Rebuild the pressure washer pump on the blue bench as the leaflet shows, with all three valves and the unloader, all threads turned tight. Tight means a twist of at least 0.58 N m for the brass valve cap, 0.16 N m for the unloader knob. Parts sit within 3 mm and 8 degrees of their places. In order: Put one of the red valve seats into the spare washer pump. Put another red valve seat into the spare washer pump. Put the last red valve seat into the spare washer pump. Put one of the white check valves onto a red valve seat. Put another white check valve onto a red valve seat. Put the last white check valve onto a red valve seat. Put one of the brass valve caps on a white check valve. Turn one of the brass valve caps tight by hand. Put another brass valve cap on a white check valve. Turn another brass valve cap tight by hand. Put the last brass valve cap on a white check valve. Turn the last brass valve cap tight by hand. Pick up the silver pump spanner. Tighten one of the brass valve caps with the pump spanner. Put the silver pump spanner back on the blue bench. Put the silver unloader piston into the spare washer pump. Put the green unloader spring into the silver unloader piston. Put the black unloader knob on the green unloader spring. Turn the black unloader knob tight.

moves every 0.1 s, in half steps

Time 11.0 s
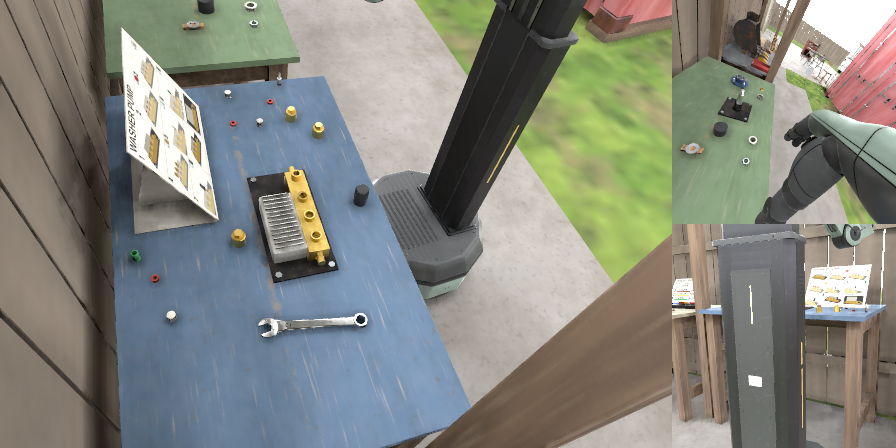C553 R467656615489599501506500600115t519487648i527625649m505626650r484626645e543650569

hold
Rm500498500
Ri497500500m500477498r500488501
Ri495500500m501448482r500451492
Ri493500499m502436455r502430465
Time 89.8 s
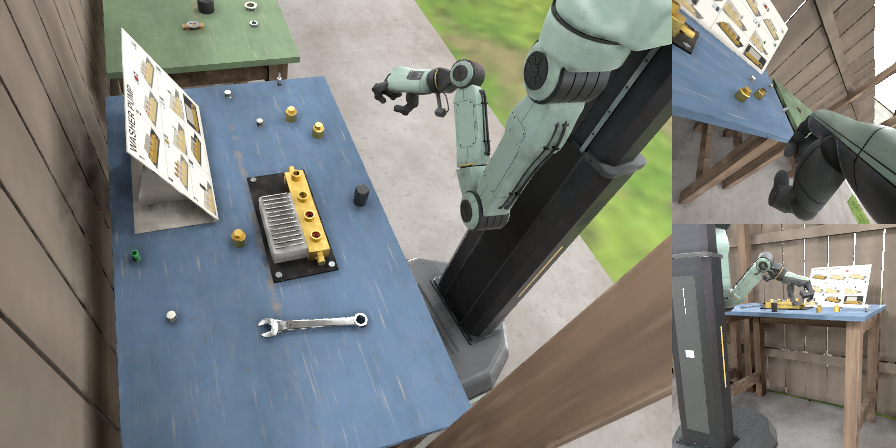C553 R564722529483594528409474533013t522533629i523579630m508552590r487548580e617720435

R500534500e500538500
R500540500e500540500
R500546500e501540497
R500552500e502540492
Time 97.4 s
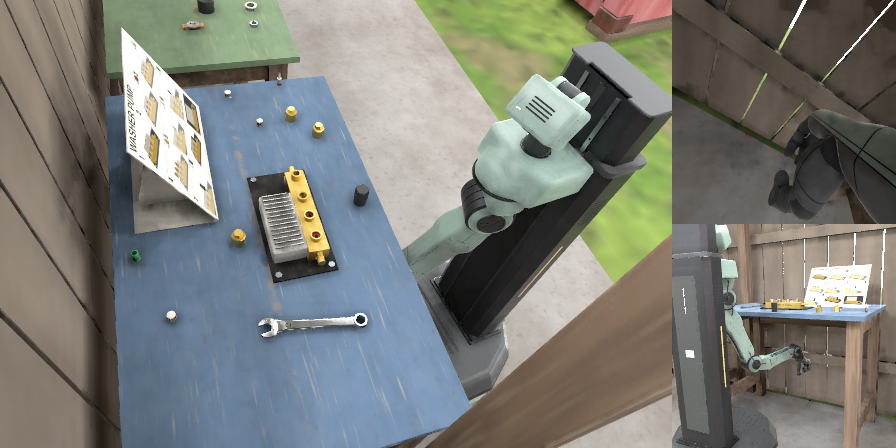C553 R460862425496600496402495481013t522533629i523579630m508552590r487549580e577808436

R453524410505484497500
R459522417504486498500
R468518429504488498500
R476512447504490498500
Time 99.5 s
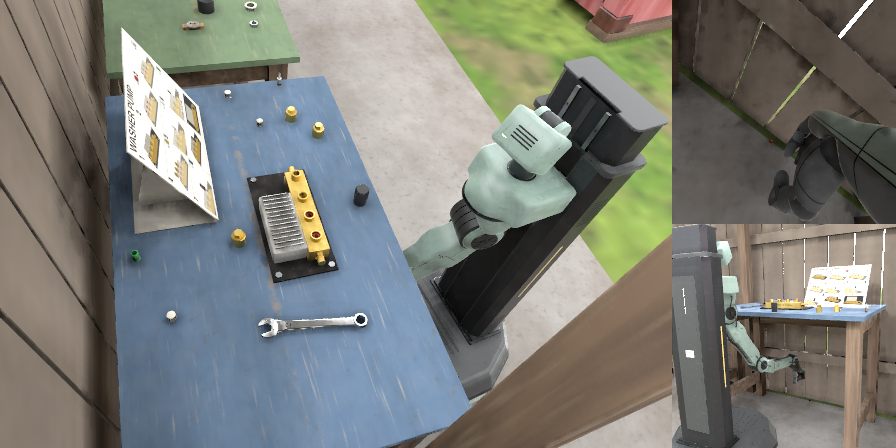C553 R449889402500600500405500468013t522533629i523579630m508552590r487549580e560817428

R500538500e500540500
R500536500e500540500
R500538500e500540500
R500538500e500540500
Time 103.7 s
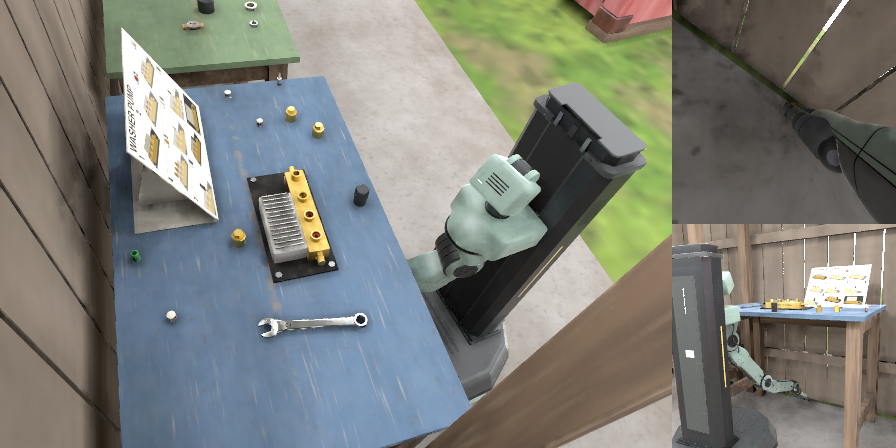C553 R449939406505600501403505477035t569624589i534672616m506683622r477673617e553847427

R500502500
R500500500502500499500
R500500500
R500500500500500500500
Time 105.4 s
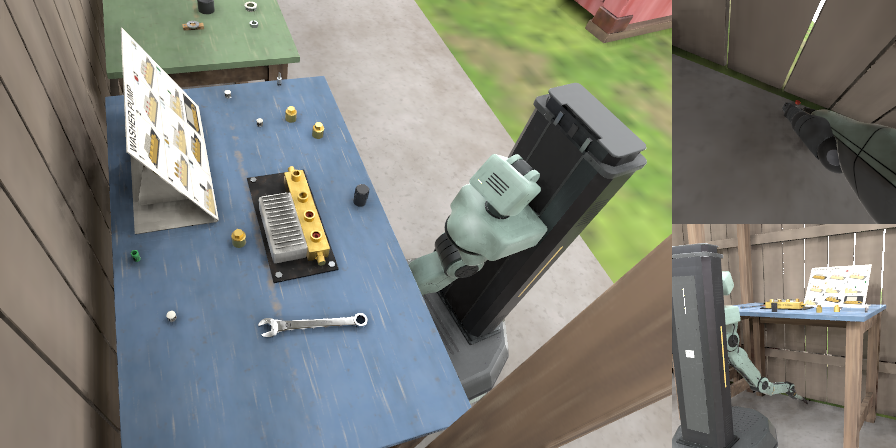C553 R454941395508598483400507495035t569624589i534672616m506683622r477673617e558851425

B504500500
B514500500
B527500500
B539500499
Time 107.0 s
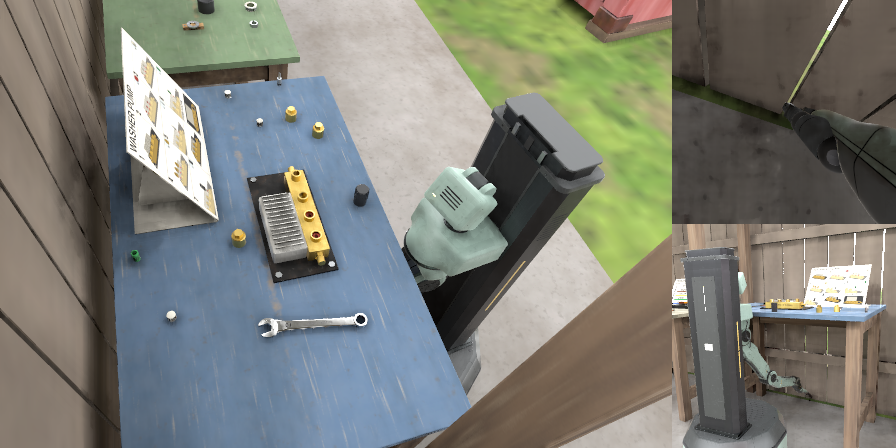C553 R425942382508598483400507495035t569624589i534672616m506683622r477673617e529850412

R494510497
R491514496
R492516498
R493516499
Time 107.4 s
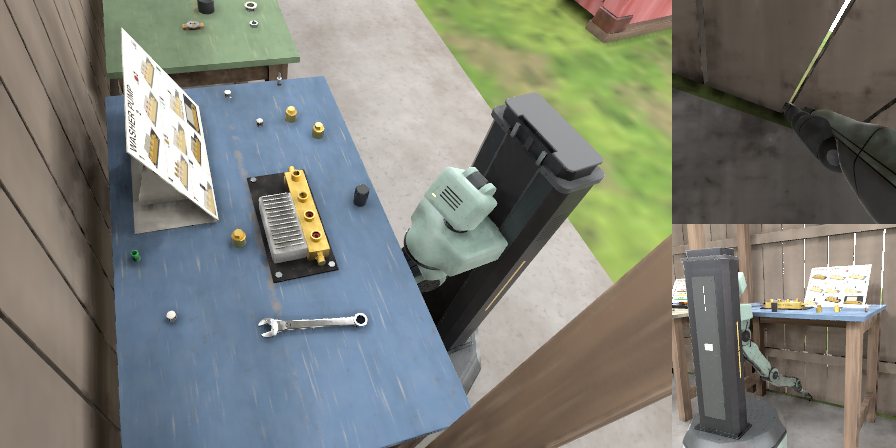C553 R424944382508598483400507495035t569624589i534672616m506683622r477673617e524846411

R496516500
R497512499
R500510500
R503508501
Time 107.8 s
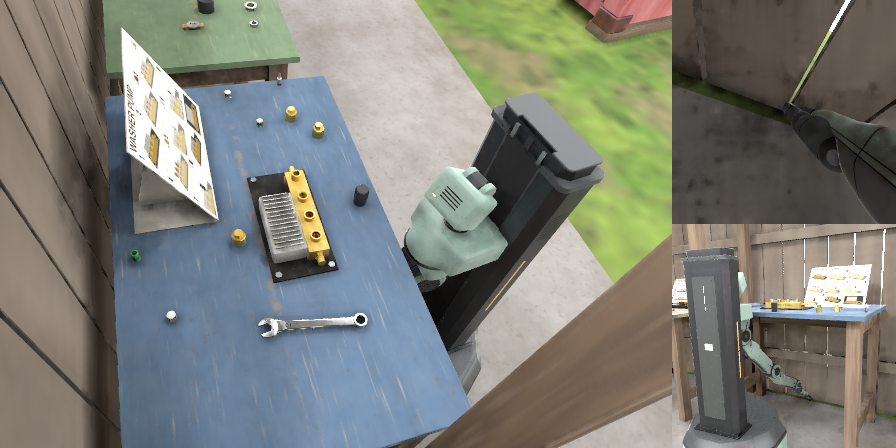C553 R423948382508598483400507495035t569624589i534672616m506683621r477673617e519841410

R503506501
R504506500
R507504501
R512502500
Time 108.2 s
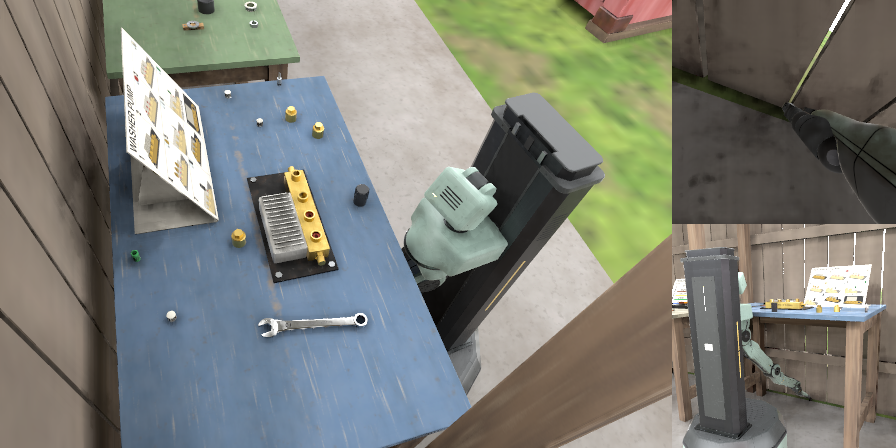C553 R424949382508598483400507495035t569624589i534672616m506683621r477673617e519842410

R512500500
R513502499
R515502499
R518500499
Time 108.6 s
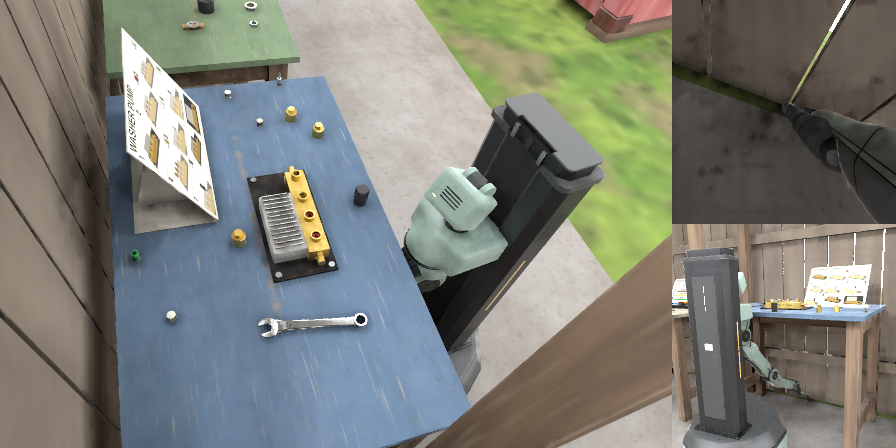C553 R427949382507598483400507495035t569624589i534672616m506683621r477673617e526848411

R522498502499500498500
R523496504497500495500
R524492507498498492500
R527488508496498489500
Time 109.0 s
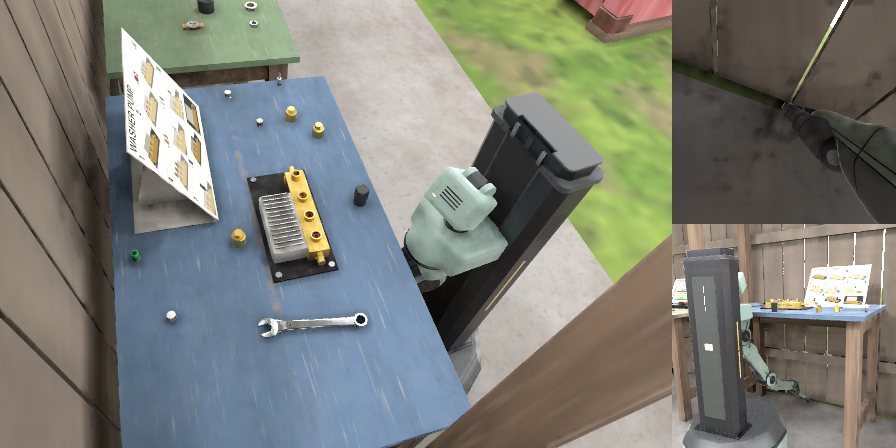C553 R432948382511598482401510494035t569624589i534672616m506683621r477673617e533853413

R530486509495498487500
R530484509497496486500
R533486509497496486500
R531484510496496484500
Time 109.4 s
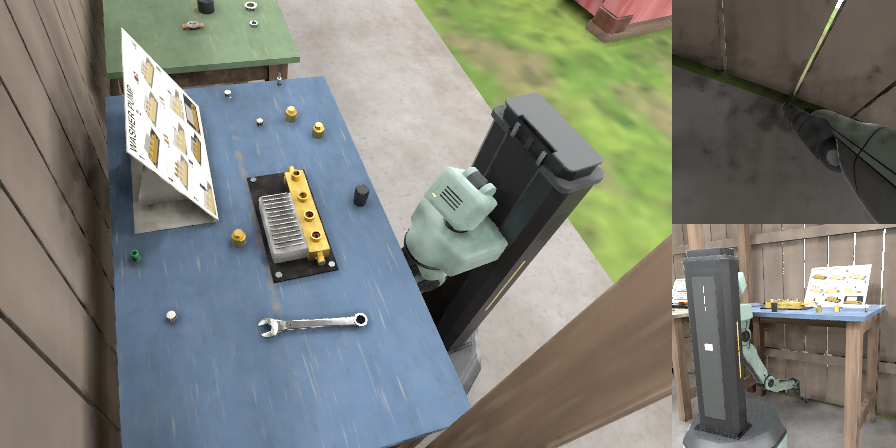C553 R440945384520596480402519492035t569624589i534672616m506683621r477673617e538856415

R534486511496496484500
R531484510496496484500
R529486511496498484500
R527486512497498486500
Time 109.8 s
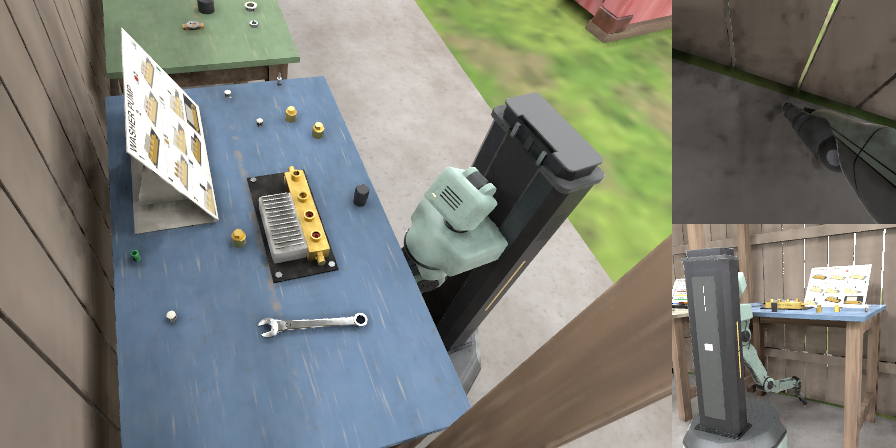C553 R447941387531592477405530489035t569624589i534672616m506683621r477673617e540858417

R526488511498496488500
R523488508498496488500
R520490507497498490500
R517492506498498492500
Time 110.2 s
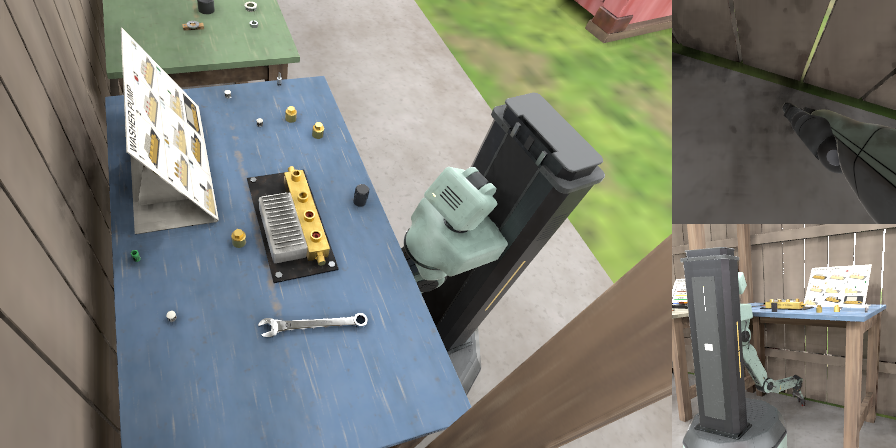C553 R452939388539589477408536486035t569624589i534672616m506683621r477673617e542859418

R514496504
R508498502
hold
R500498500
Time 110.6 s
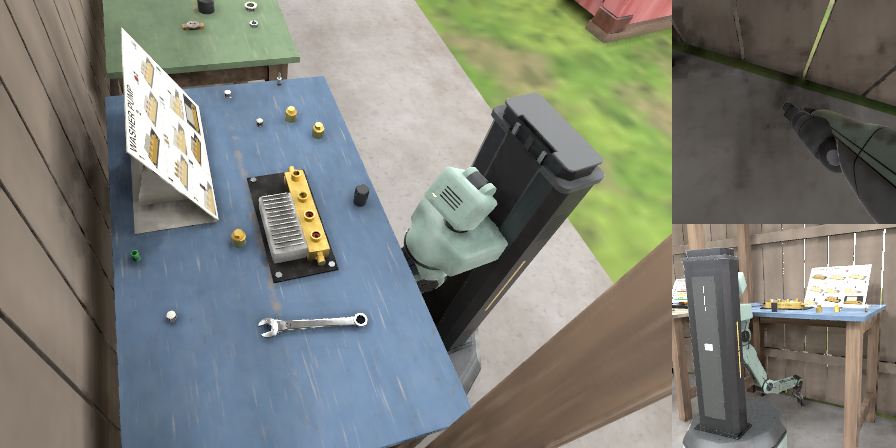C553 R455938389541588476409539485035t569624589i534672616m506683621r477673617e543859419

R495492498
R487484498
R479474495
R470468496
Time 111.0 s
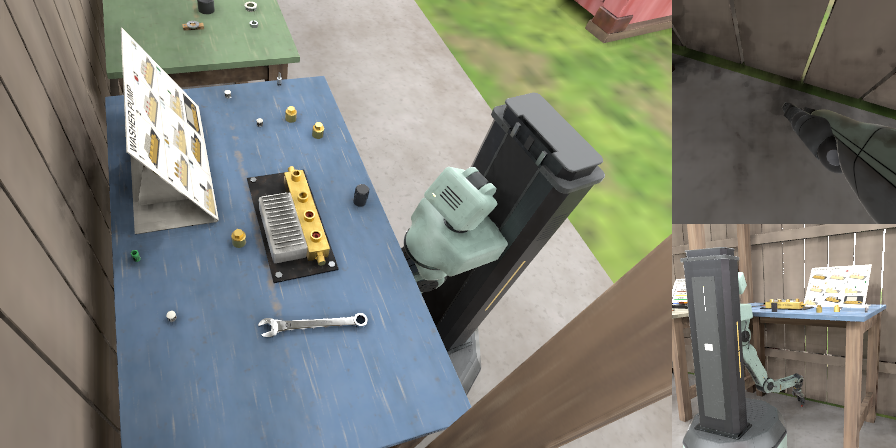C553 R453936389541588476409539485035t569624589i534672616m506683621r477673617e540858418

R457474501506502511500
R450488509513506523500
R452502513516506530500
R458512514517506532500
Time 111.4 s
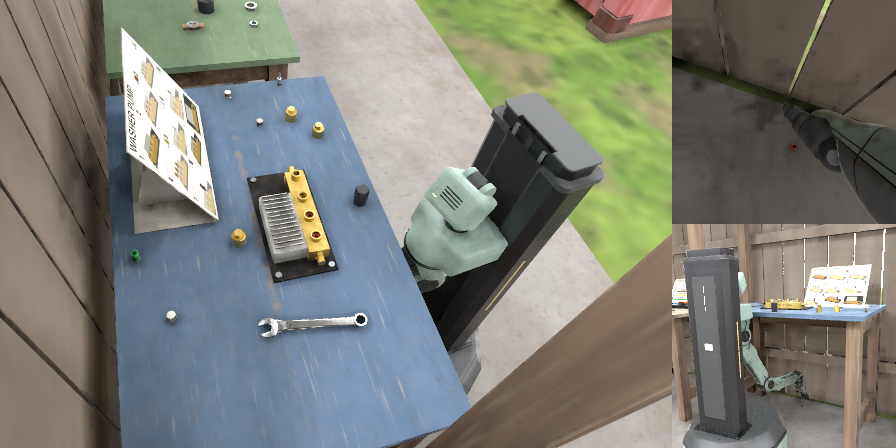C553 R442932390528594482404527491035t569624589i534672616m506683621r477673617e539857417

R460520515518504533500
R466522517518504533500
R469520515516504530500
R473516513513502525500
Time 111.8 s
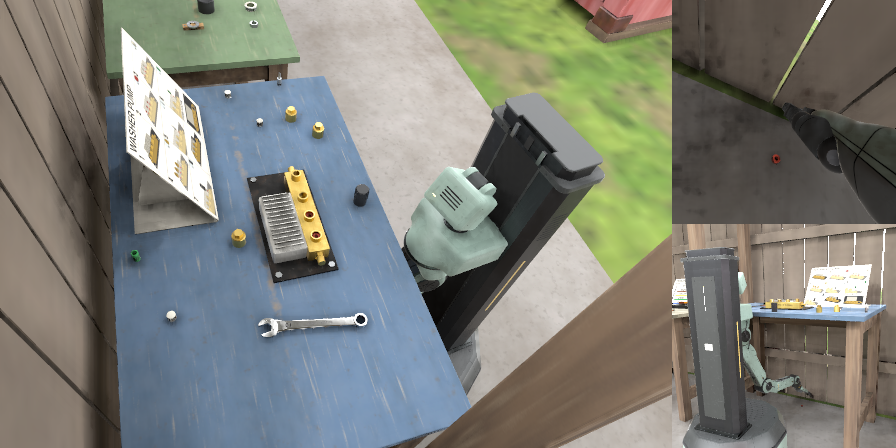C553 R433936394505600494400505496035t569624589i534672616m506683621r477673617e543859416

R480512509511500519500
R488510507508500514500
R495506503505500509500
hold
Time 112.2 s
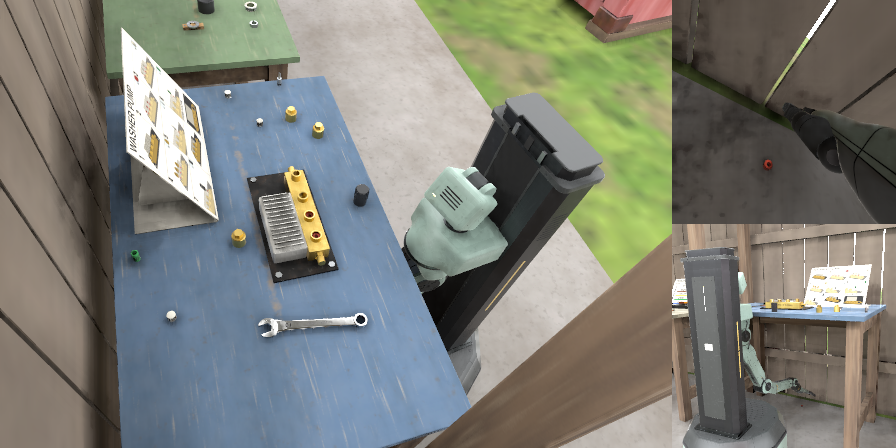C553 R429938396495600500400495496035t569624589i534672616m506683621r477673617e544860415

hold
hold
Rt503498501i499498502m500499502
Rt521479513i495488512m499475520r501490510
Rt525445535i490473523m499419527r503443528
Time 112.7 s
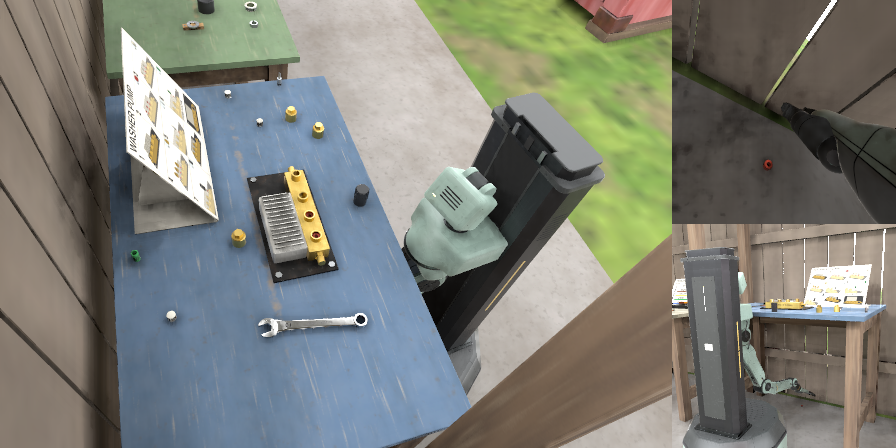C553 R429938396494600500400494496035t571622590i533670617m506682623r477673617e544860415

Rt500412552i488464526m501382490r507392506
Rt449396547i491467519m503403446r508394458
Rt433417525i495479510r506439437
Rt450457506i499490504r502484457
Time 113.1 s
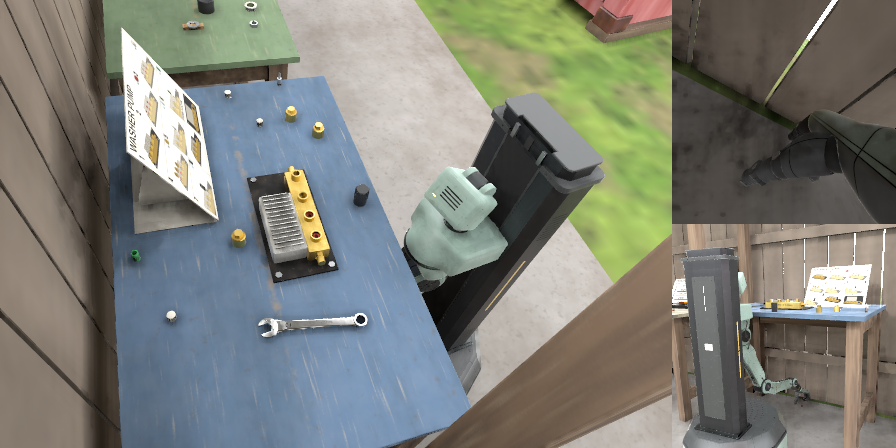C553 R429938396494600500400494496064t547508651i520628647m507554597r486550595e544860415

Rt478479497m500499493
Rt491490497r500499496
Rt493501499i500497501
R497500499500498500500t495509500i500494501
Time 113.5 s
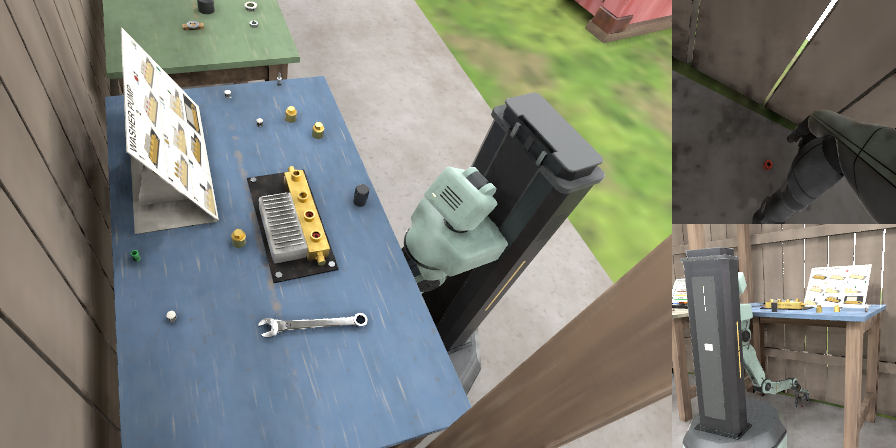C553 R429938396494600500400494496081t522489648i520624649m507553590r486548580e544860415

Rt497512500i499491501
R498500501t499511500i500490500
R498502501t500511500i500490500
Rt500510500i500490500
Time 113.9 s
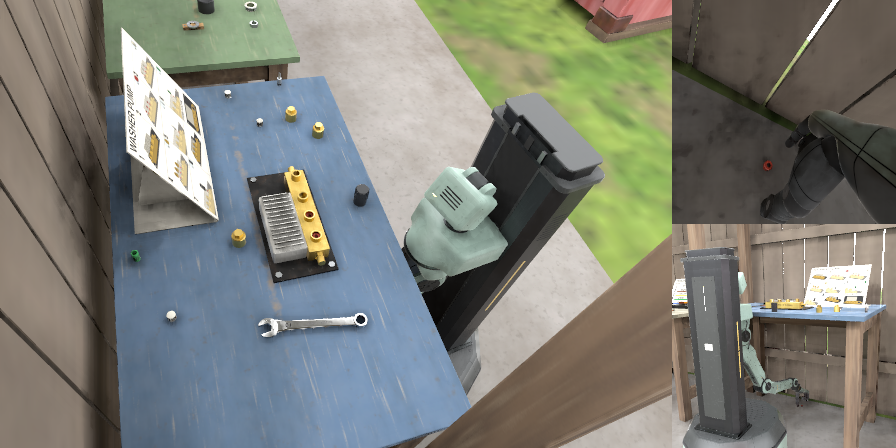C553 R428938396494600500400494495059t520504648i520611650m507553590r486548580e543860415

R497500499500498500500t500510495i500490500
Rt501511488i500489494
R500502500t502510484i501489488
R500502500i502491484
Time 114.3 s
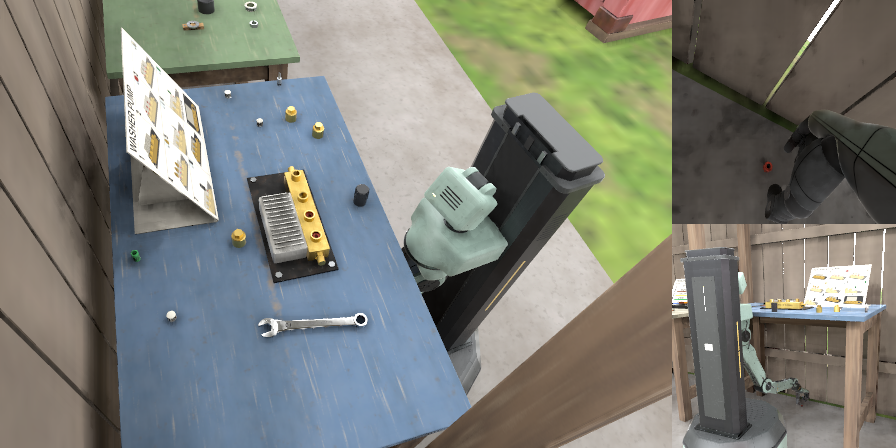C553 R428938396494600500400494495039t520517640i520598646m507553590r486548580e543859415

R497502499500498500500t501506491i502492487
Rt501507496i502491493
Rt500508497i501490497
Rt500508499i501494499
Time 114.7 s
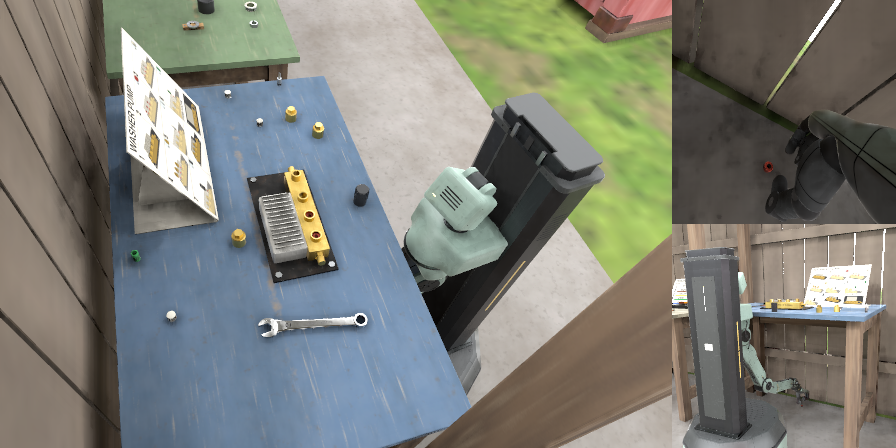C553 R428939396494600500400494494024t522526629i522586631m507553590r486548580e542859415

R497500499i500496500
R497502499498498501500t500497500i500496500m500500499r500500499
Rt500496500i500499500m501500500r500501500
Rt500500501i500499500
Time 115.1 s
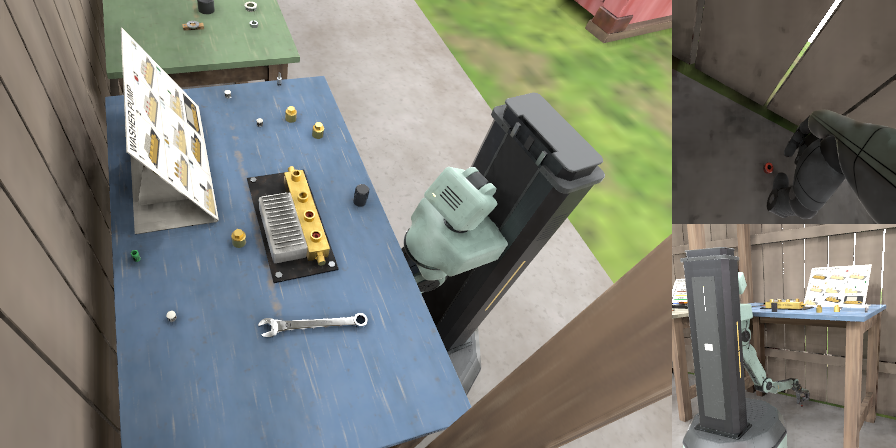C553 R427939396494600499400494493018t522529629i523579630m508553589r486548579e542859415

Rt500504500r500500501
R498500501
R498500501500498500500t501502499i501497499m499500499r500500499
Rt500501500i500501500m499500500r500500499
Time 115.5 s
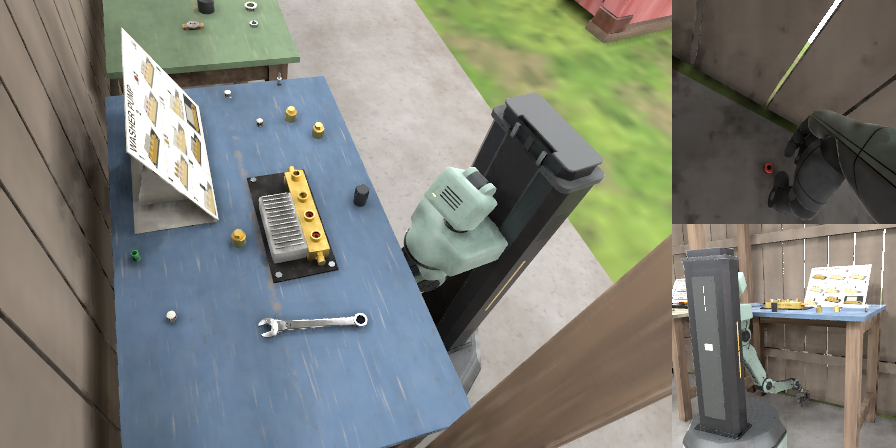C553 R427939396494600499400494492014t522532629i523579630m508553590r486548580e542859415

Ri500501500
R499500498r500500501
R499500498499498498500
hold
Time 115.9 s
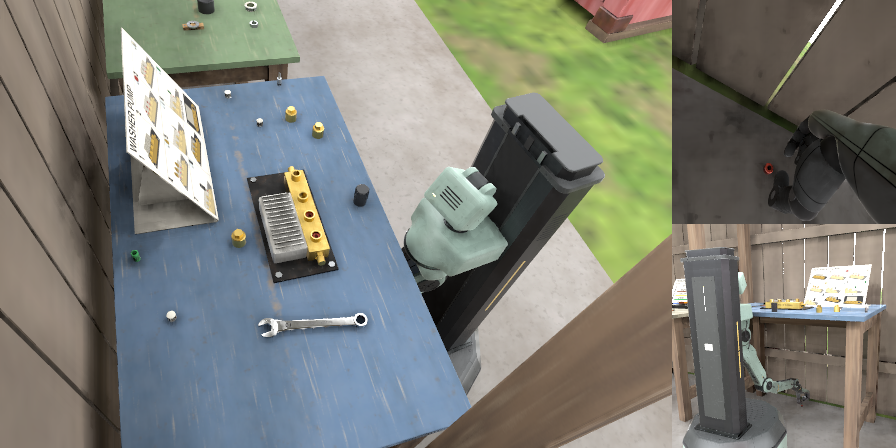C553 R427939395494600499401494491014t522533629i523580630m508553590r486549580e541858415

hold
hold
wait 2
R498506496503498501500
R496514493
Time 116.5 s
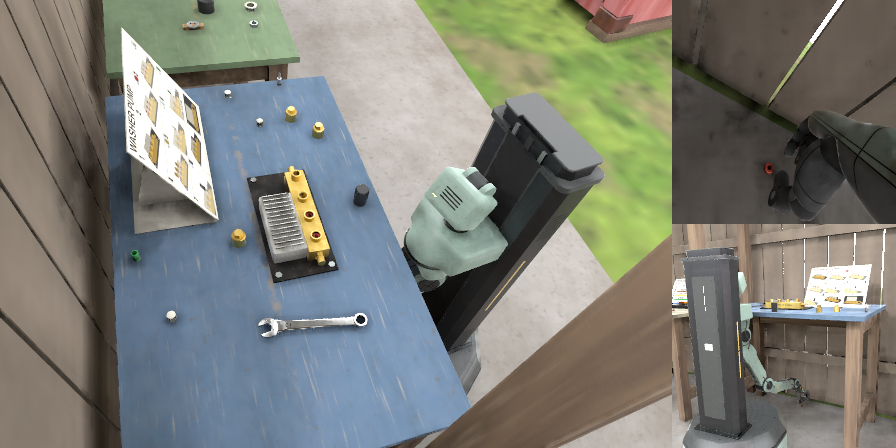C553 R427939396495600499401495491014t522533629i523580630m508553590r486549580e541858415

R494524489
R492534489
R493536492
R496534497
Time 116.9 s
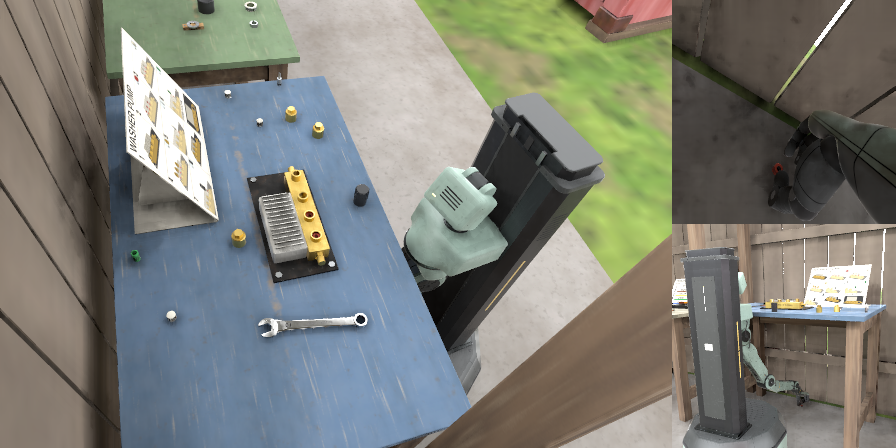C553 R425945393495600500401495490014t522533629i523580630m508553590r486549580e535855414

R499526498
R500518500
R500508500
hold
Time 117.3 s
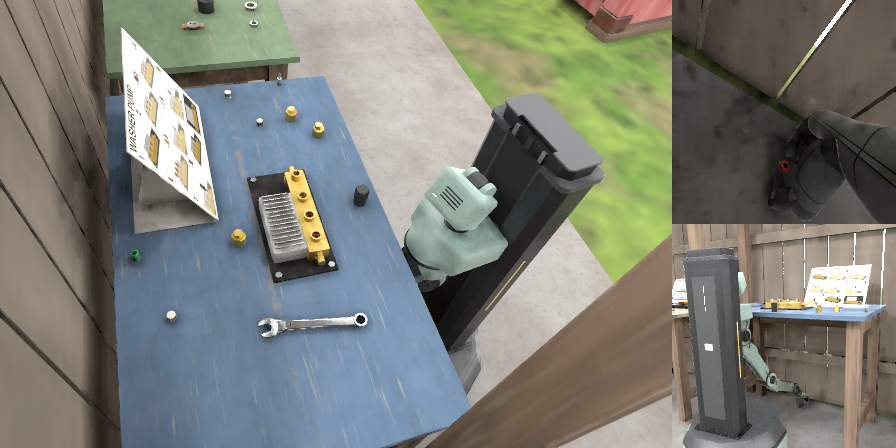C553 R425950393495600500401495490014t522533628i523580630m508553590r486549580e532852413

hold
Rt500503500i500497500
Rt500505500i500495500
R500504500500498500500
Ri500495500
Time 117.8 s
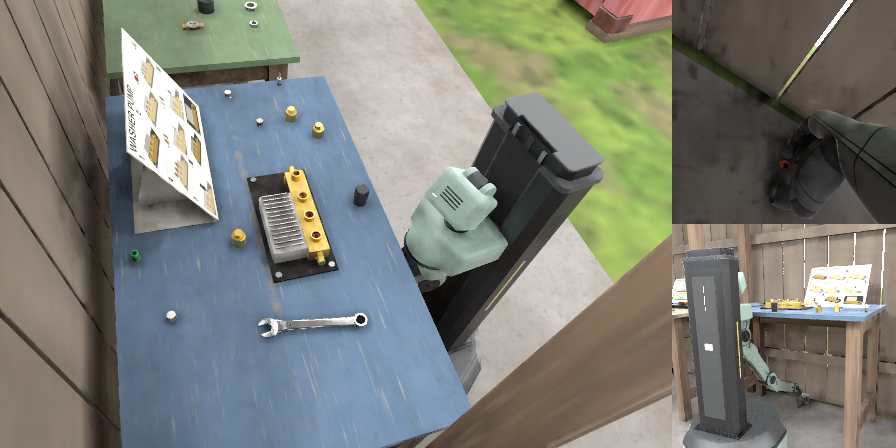C553 R425950393495600500401495490009t522536628i524576630m508553590r486549580e532852413

Ri500495500
hold
Rt500502500i500495500
R503504501500498500500t500503500i500495500
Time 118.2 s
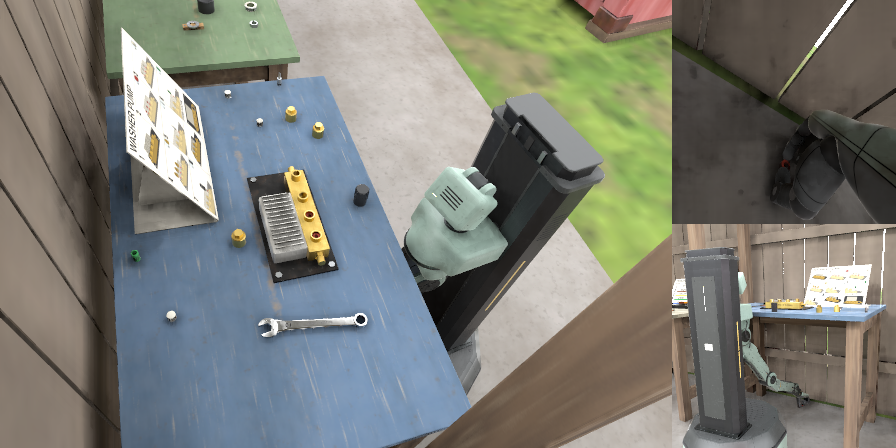C553 R425950393494600500401494489005t522538628i524572631m508553590r486549580e531852413

Rt500499500i500499499
Rt501502499i501497498m500500498r500500498
Rt501506497i501494496m500500496r500500496
Rt501507497i501493496
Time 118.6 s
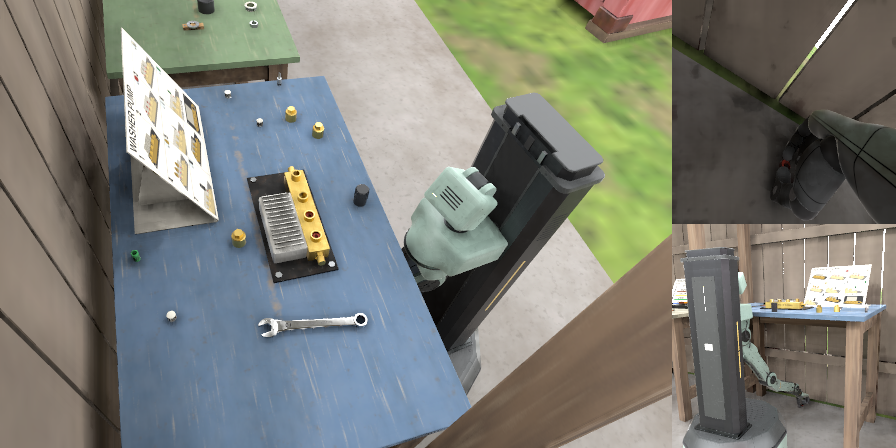C553 R425950393494600500401494488004t522539628i524570630m508553587r486549577e531852413

R503502501t501508497i501492496m500500496r500500496
R503500501m500500496r500500497
R501496502r500500497
R500488500m500500496r500501497
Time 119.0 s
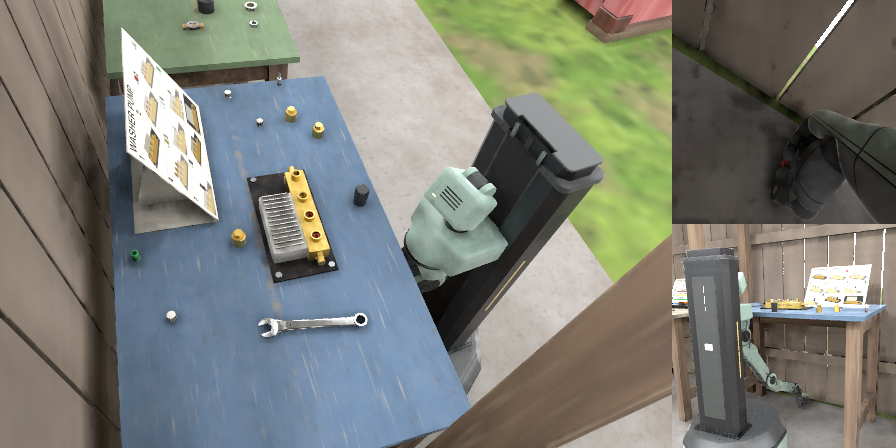C553 R425950393495600500401495488004t522539628i524570630m508553582r486549573e532853413

R498480501
R497480499m500500496r500501497
R493480499
R495484498m501501497r500501497
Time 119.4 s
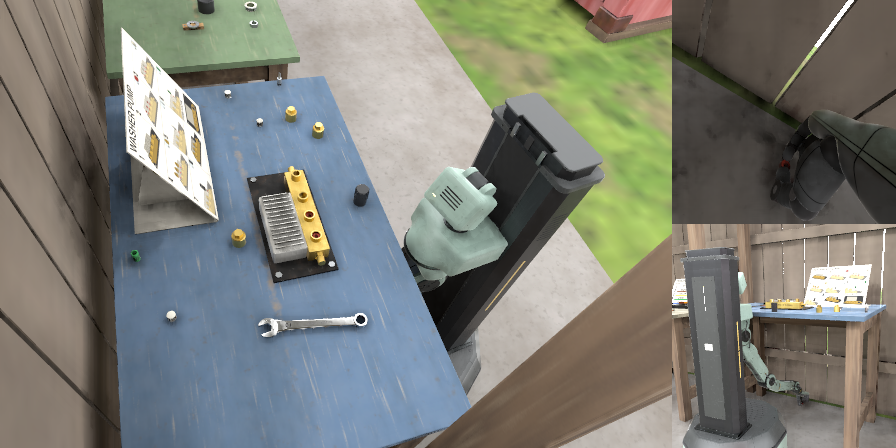C553 R424946393494600500401494489004t522539628i524570630m508553578r486550570e534854414

R495488498
R497494499
Rm500500499r500501499
hold
hold
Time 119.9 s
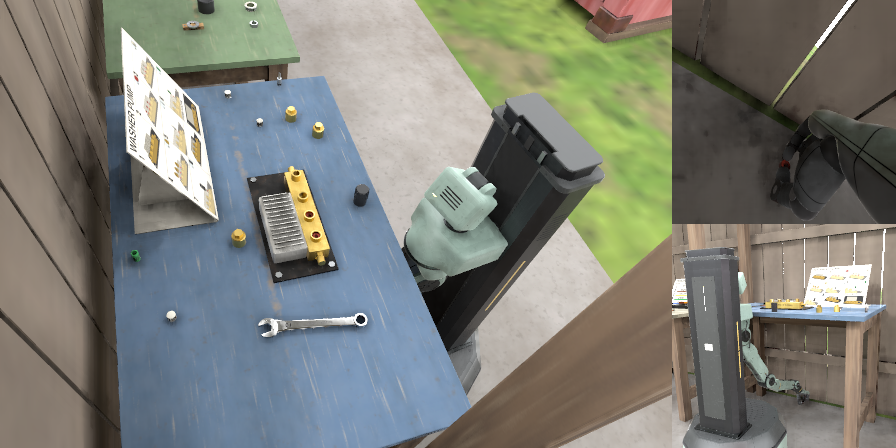C553 R424944393494600500401494489004t522539628i524570630m509554576r486551568e534854414

B497500500
B486500500
B472500500
B460500500
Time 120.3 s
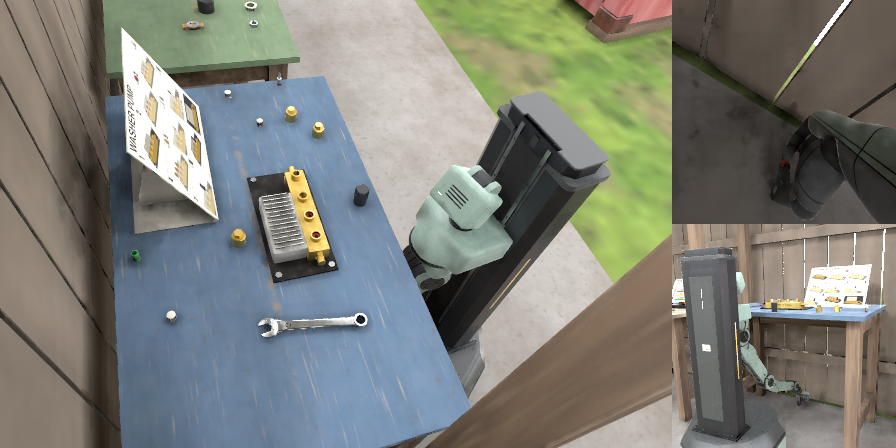C553 R429944396495600500401495489004t522539628i524570630m509554576r486552568e540854416

B454500500
B453500500
B456500500
B465500500
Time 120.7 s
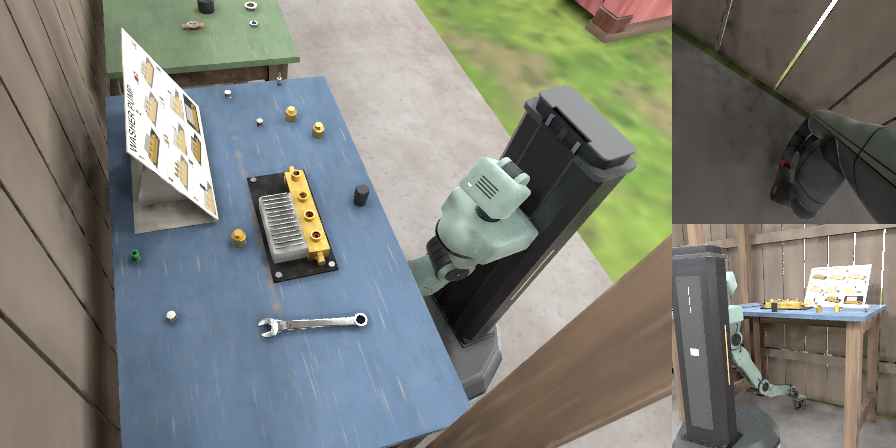C553 R448944404494600500401494489004t522539628i524570630m509554576r486552568e558854425

B478500500
hold
hold
hold
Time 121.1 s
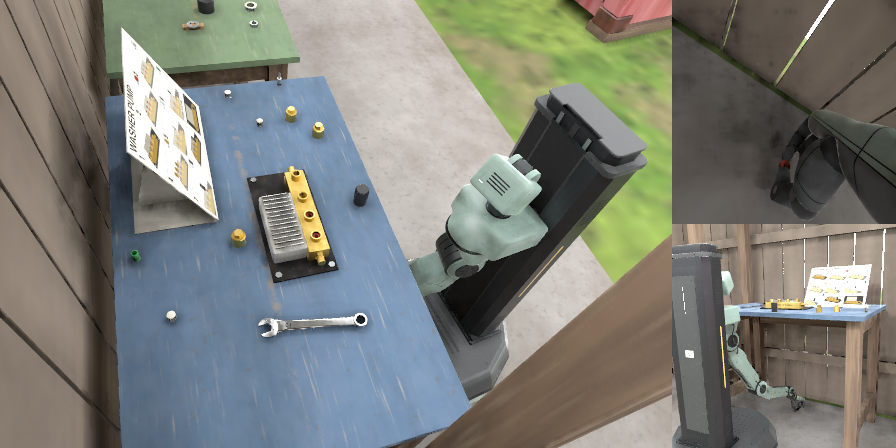C553 R453944406494600499401494489004t522539628i524570630m509554576r486552568e563854427

hold
hold
R500498500
R500488500e500488500
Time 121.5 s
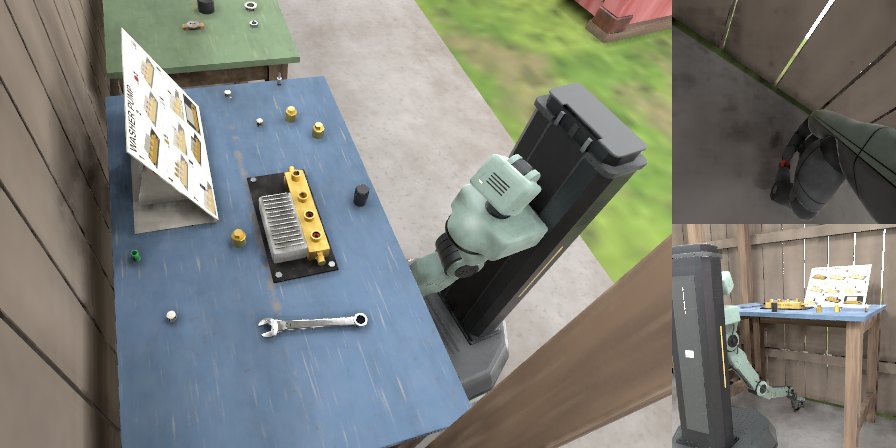C553 R453944406494600500401494489004t522539628i524570630m509554576r486552568e563854427

R500478500e500476500
R500468500e500464500
R500460500e500462500
R500450500e505462502
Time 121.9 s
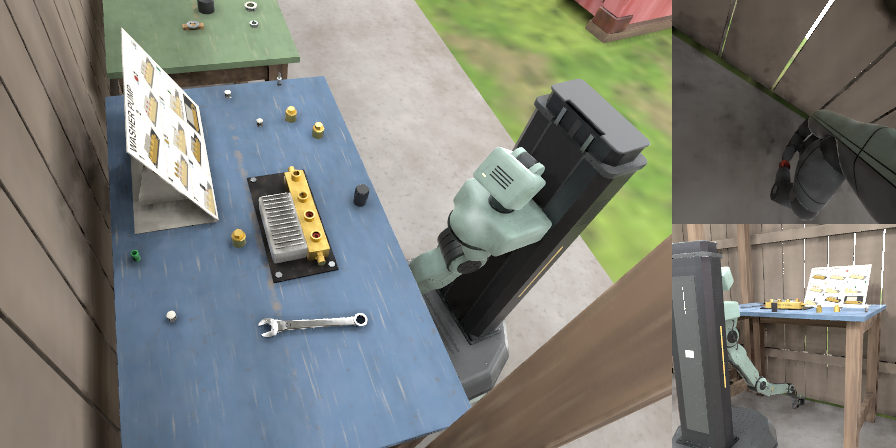C553 R452937406494600500401494489004t522539628i524570630m509554576r486552568e563848427

R502450499e507464501
R500456500e503462501
R500460500e500460500
R500460500e500458500
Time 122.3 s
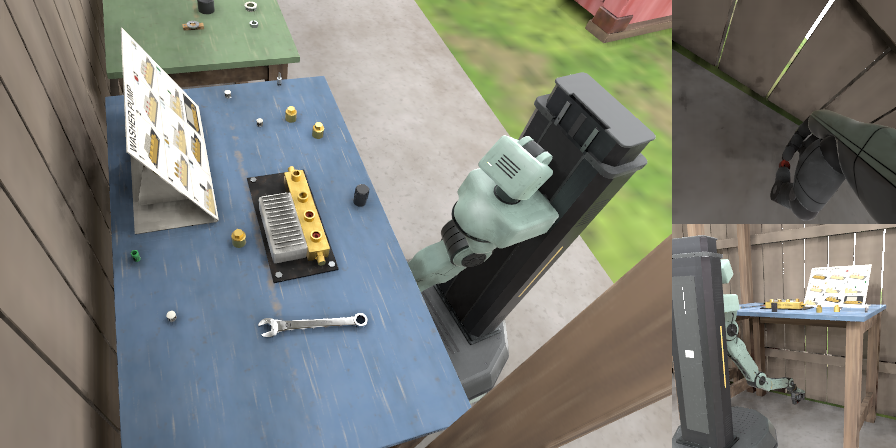C553 R453927406494600500401494489004t522539628i524570630m509554576r486552568e564839427

R500460500e500458500
R500462500e498458501
R500460500e500458500
R500458500e500460500
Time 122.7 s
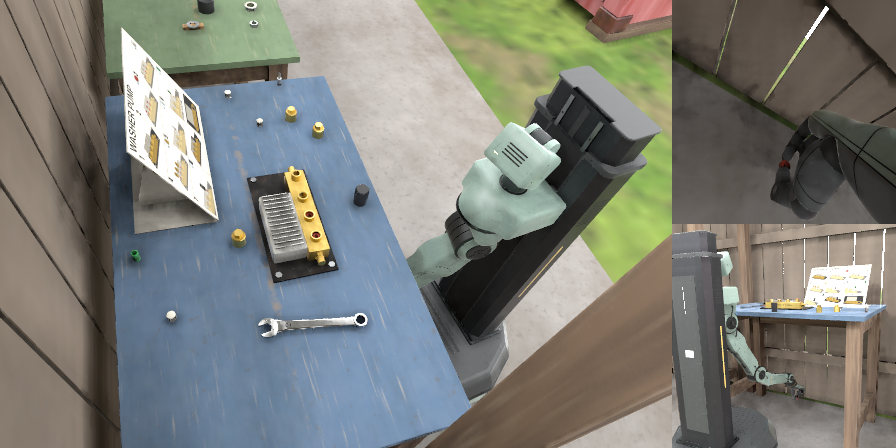C553 R453918406494600500401494489004t522539628i524570630m509554576r486552568e564830427

R500460500e500460500
R500464500e498460501
R500462500e500460500
R500458500e500460500
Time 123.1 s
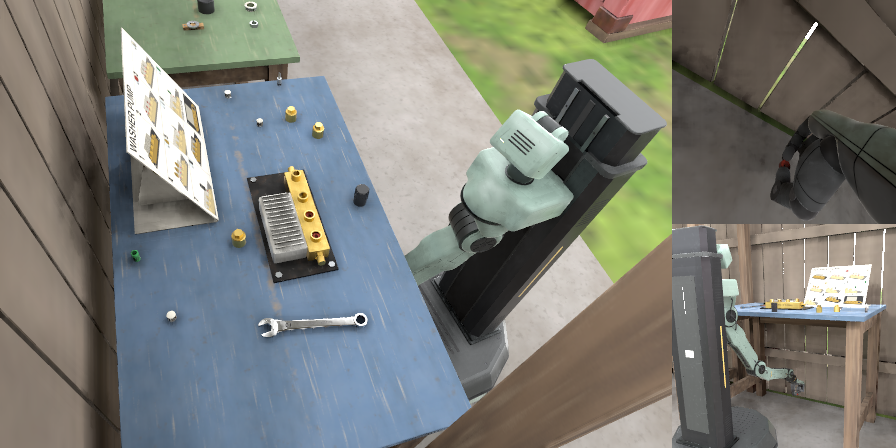C553 R453910406494600500401494489004t522539628i524570630m509554576r486552568e564821427

R500458500e500458500
R500460500t501509496i501492497e500458500
R500460500e500460500
R500462500e500460500
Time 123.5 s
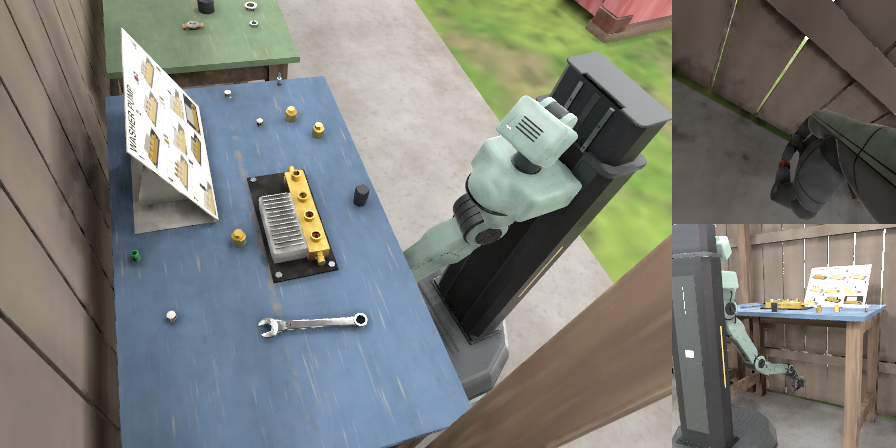C553 R453901406494600500401494489004t522539628i524570630m509554576r486552568e564812427

R500460500e500460500
R500460500e500458500
R500466500e496456500
R500478500e493460499
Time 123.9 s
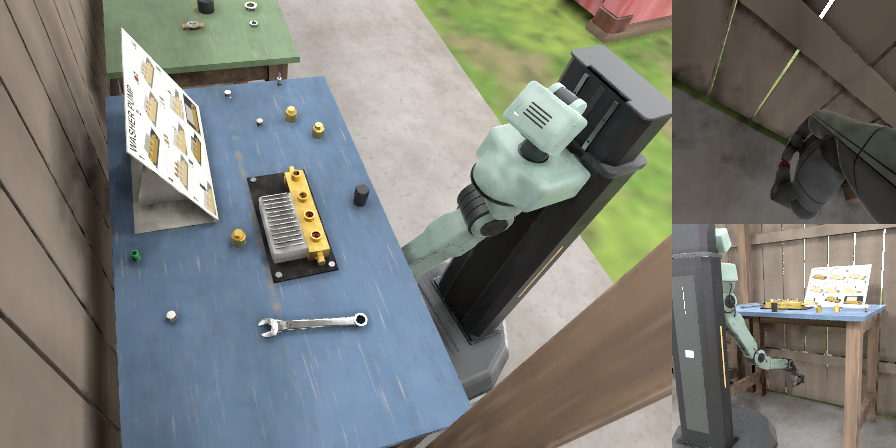C553 R453893406494600500401494489004t522539628i524570631m509554576r486552568e564803427

R500488500e496476500
hold
hold
R502490508
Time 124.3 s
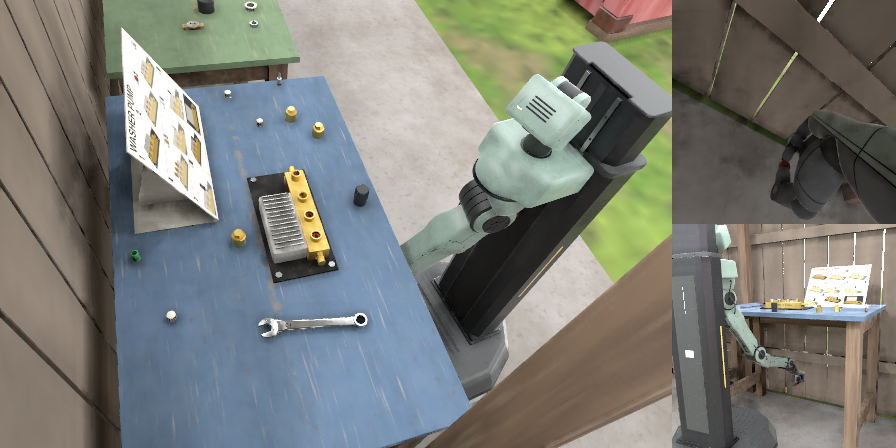C553 R453891406495600500401494489004t522539628i524570631m509554576r486552568e563800427

R505480518
R512468530498500501500
R516456541496500502500
R520444553
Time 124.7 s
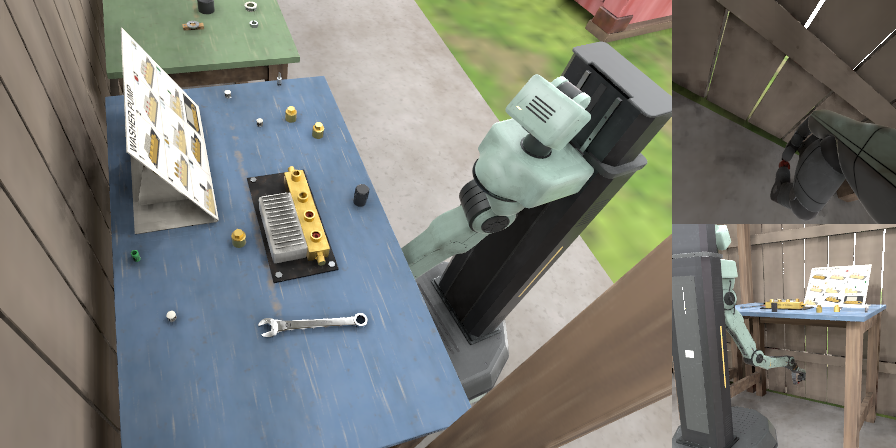C553 R454885411494600499401494489004t522539628i524570631m509554576r486552568e570805430

R523436563496498500500
R530432570496500500500
R534432575
R540436576496502500500
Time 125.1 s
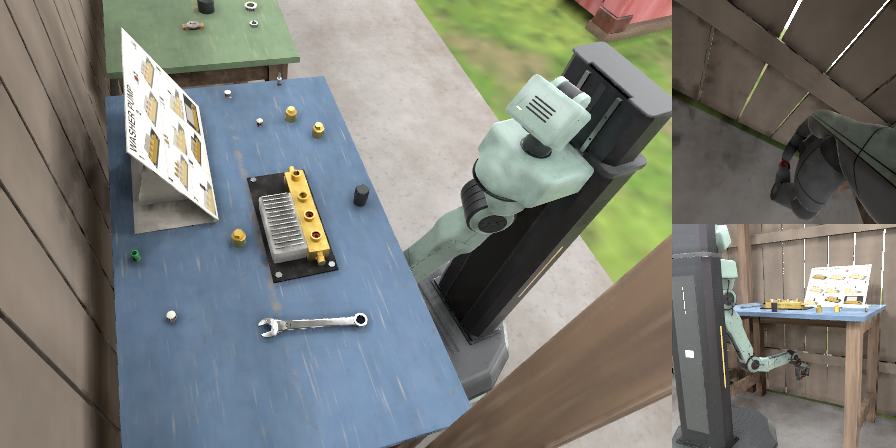C553 R461869427492600496401492489004t522539628i524570631m509554576r486552568e581810436

R548444579496506500500
R553452580496508502500
R557454578498508501500
R561458578497510499500
